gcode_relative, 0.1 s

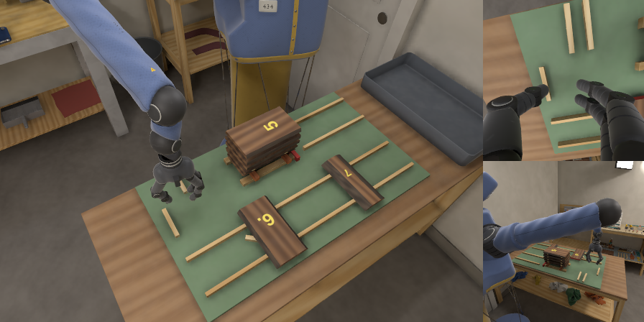R 756 -423 126, -1 1 -100, -18 98 1, 49, tips 0 -39 177, 15 32 178, -15 33 178. Base. Camera 1326 -326 1032, -59 9 -80, 14 99 1

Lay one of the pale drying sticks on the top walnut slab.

G91 G1 X9.3 Y-13.8 Z-12.9 A0.0 B0.4 C3.6 S36.1
M100 (thumb) 0.0 10.8 -1.0
M100 (index) 0.0 -7.4 -1.0
M100 (middle) 0.0 -7.4 -1.0
